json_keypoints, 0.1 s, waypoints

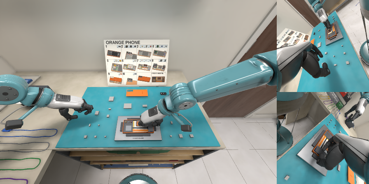R 366 -56 33, 6 -11 -99, 0 99 -11, 5, tips 18 32 106, 18 60 108, 6 44 66. L 381 246 95, 0 0 -100, -43 90 0, 14, tips 17 -27 106, 18 -67 108, 6 -43 74. Base. Head 0 46. Camera 167 0 466, 70 0 -72, 0 -100 0
{"right": {"points": [358.6, -43.1, 152.0, 366.3, -68.0, 34.2, 366.3, -43.4, 31.6], "thumb": [18.0, 32.2, 106.1], "index": [18.1, 59.8, 108.1], "middle": [6.2, 44.2, 66.5]}, "left": {"points": [381.3, 245.9, 215.1, 374.3, 261.2, 95.2, 388.7, 231.0, 95.1], "thumb": [17.4, -26.8, 106.4], "index": [17.5, -67.3, 107.9], "middle": [6.4, -43.4, 74.2]}, "base": [0.0, 0.0, 0.000], "head": [0.000, 0.800]}

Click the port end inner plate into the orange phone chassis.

{"right": {"points": [359.6, -42.3, 149.6, 365.9, -65.3, 31.5, 365.7, -44.3, 29.3], "thumb": [18.0, 33.6, 105.2], "index": [18.7, 56.5, 106.6], "middle": [6.2, 43.3, 67.0]}, "left": {"points": [381.9, 245.9, 214.6, 374.7, 261.2, 94.6, 389.2, 230.8, 94.6], "thumb": [17.4, -26.9, 106.4], "middle": [6.2, -43.4, 74.9]}, "base": [0.3, 0.4, 0.000]}
